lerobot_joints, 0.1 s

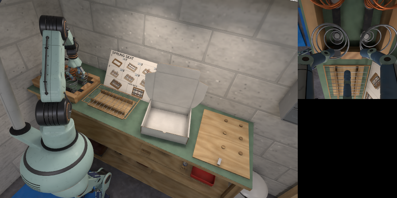R joints -35 33 93 -6 48 69, 427 311 935, 1 0 -100, 87 -49 1, 66, tips 0 -41 146, 35 21 146, -35 20 147. Torso joints 277. Base. Camera -355 -562 1715, 69 26 -67, 42 -91 7
{"j1.pos": -35.4, "j2.pos": 32.6, "j3.pos": 93.1, "j4.pos": -6.4, "j5.pos": 47.7, "j6.pos": 68.9, "grip.pos": 46, "thumb_x.pos": 0.0, "thumb_y.pos": -41.1, "thumb_z.pos": 146.4, "index_x.pos": 35.0, "index_y.pos": 20.7, "index_z.pos": 146.2, "middle_x.pos": -35.3, "middle_y.pos": 20.3, "middle_z.pos": 146.5, "t1.pos": 277.3, "forward.pos": 0.0, "left.pos": 0.0, "turn_left.pos": 0.0}

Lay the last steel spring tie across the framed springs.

{"j1.pos": -31.0, "j2.pos": 28.5, "j3.pos": 100.8, "j4.pos": -6.1, "j5.pos": 44.3, "j6.pos": 65.1, "grip.pos": 46, "thumb_x.pos": 0.0, "thumb_y.pos": -41.3, "thumb_z.pos": 146.4, "index_x.pos": 35.2, "index_y.pos": 20.9, "index_z.pos": 146.2, "middle_x.pos": -35.5, "middle_y.pos": 20.6, "middle_z.pos": 146.6, "t1.pos": 277.3, "forward.pos": 0.0, "left.pos": -0.2, "turn_left.pos": 0.0}
